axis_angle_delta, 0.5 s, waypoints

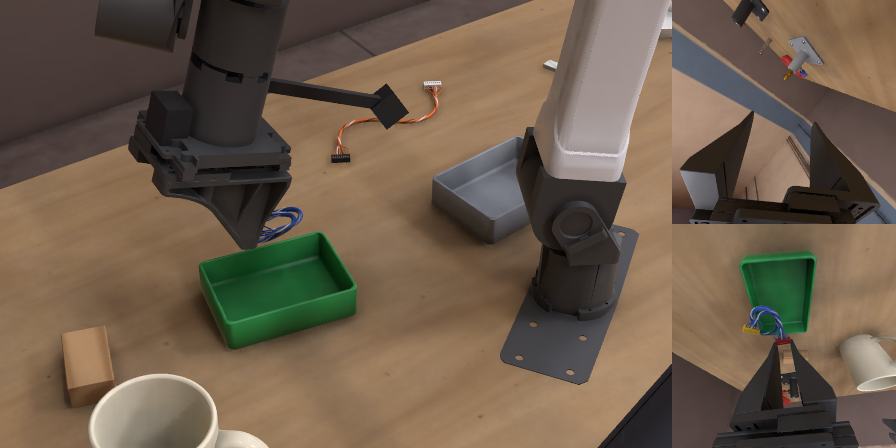R 296 -179 84, 19 23 -95, -80 60 -1, 17. L 327 281 152, 91 -32 -26, 17 87 -46, 75. Camera -40 401 624, 32 -71 -63, -92 -40 -1

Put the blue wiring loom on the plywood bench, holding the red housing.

right position: 3.0 -2.7 0.1; rotation: 0.38 -0.21 -0.90 3.3; gripper: 1.4
